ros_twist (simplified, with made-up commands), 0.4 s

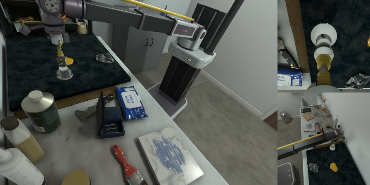R 1014 -137 1044, 0 0 -100, 0 -100 0, 0. Camera 1204 425 1389, -61 -41 -68, -68 70 19

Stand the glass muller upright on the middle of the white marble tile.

twist: {linear: {x: -0.097, y: 0.131, z: 0.000}, angular: {x: 0.00, y: 0.00, z: 0.00}}
gripper: {position: 0.000}
